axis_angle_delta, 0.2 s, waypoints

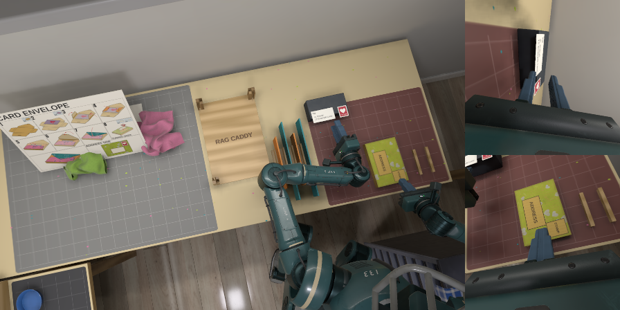R 450 -48 893, 58 32 -75, 49 -87 0, 0. L 575 231 879, 80 51 -31, 34 4 94, 25. Base. Camera 158 493 2092, 15 5 -99, 33 -95 0

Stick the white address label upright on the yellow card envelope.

right position: 0.0 0.0 0.0; rotation: -0.74 0.21 -0.64 0.2; gripper: 0.3
left position: 1.2 -0.1 -1.1; rotation: -0.68 -0.65 0.34 7.1; gripper: 2.4
base: 0.0 0.0 0.0
